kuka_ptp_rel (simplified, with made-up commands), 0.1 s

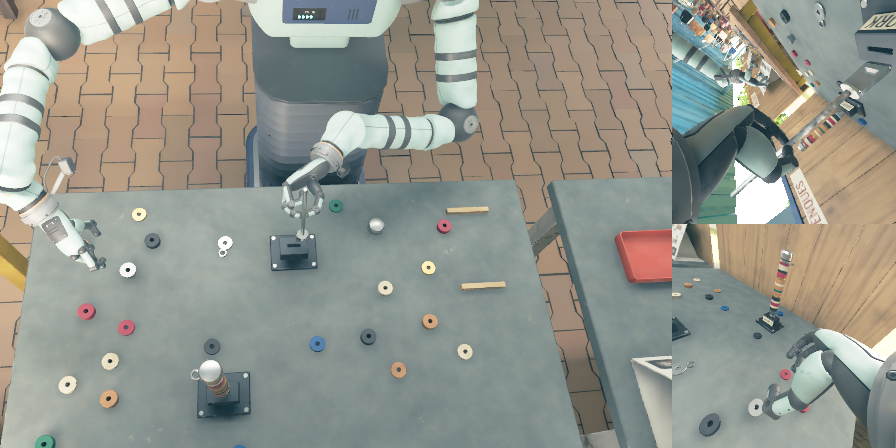R joints 44 78 -32 68 142 -72 0, 552 -442 162, -12 46 -88, 96 26 0, 28, tips 13 11 91, 13 67 91, 5 37 62. L joints 47 20 -54 112 -4 -56 -14, 524 -78 198, 100 1 -9, -1 100 0, 0, tips 15 -30 90, 16 -43 91, 5 -38 53. Torso joints 213. Base. Camera 981 -148 1142, -42 13 -90, 9 99 10

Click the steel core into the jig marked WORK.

R: GRIP(27.7)
L: PTP_REL {A1 0.06, A2 -0.68, A3 -0.17, A4 -0.74, A5 -0.52, A6 0.15, A7 0.09}
